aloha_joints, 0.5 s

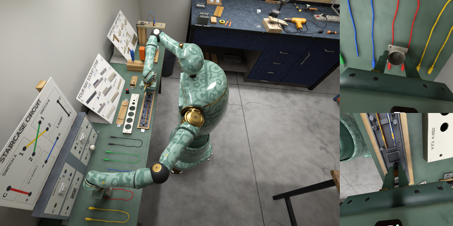R joints 121 33 -123 127 -112 75 -22, 397 -137 42, 0 -1 -100, 100 1 0, 11. L joints 114 68 -115 66 128 -93 19, 520 570 59, 0 0 -100, 8 100 0, 41. Torso joints 231. Base. Camera 219 722 1085, 0 -56 -83, -99 -8 6
[1.984, 1.186, -2.012, 1.150, 2.232, -1.629, 0.335, 0.37, 2.115, 0.581, -2.140, 2.218, -1.950, 1.308, -0.380, 0.10, 0.231, 0.000, 0.000, 0.000]

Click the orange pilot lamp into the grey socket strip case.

[1.983, 1.186, -2.012, 1.150, 2.232, -1.629, 0.335, 0.28, 2.114, 0.579, -2.139, 2.218, -1.950, 1.308, -0.377, 0.22, 0.231, 0.000, 0.000, 0.000]
